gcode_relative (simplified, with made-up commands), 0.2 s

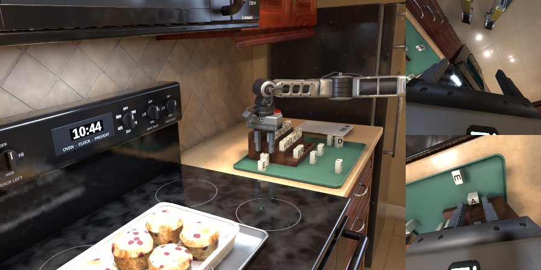R 540 -433 65, 0 0 -100, 63 -78 0, 39. L 280 -12 276, 0 0 -100, 0 100 0, 110. Camera 1006 612 470, -22 -93 -29, -97 25 -6

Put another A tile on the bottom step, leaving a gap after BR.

T1 G91 G1 X-0.7 Y-0.3 Z-1.6
